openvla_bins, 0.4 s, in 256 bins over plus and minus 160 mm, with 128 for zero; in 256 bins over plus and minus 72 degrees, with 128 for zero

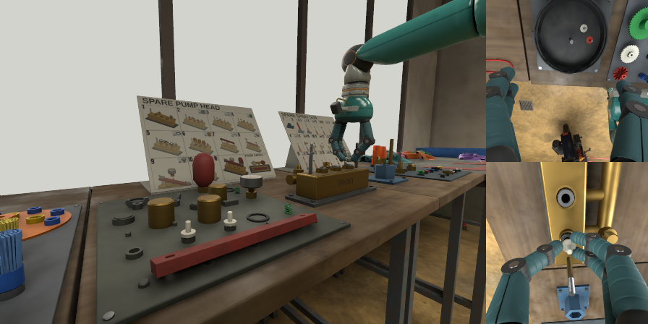R 278 -16 545, -2 99 14, -57 -12 82, 9, tips 0 -14 145, 12 12 146, -12 13 146. L -577 -54 -113, 0 100 10, 82 -6 56, 126, tips 0 75 145, 12 -74 147, -12 -74 147. Base. Head -34 6. Camera 127, 0 -99 -10

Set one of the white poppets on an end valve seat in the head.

128 134 129 128 128 128 0 128 128 128 128 128 128 128 128 128 128 128 128 128 128 128 255 128 128 128 128 128 128 128 128 128 128 128 128 128 128
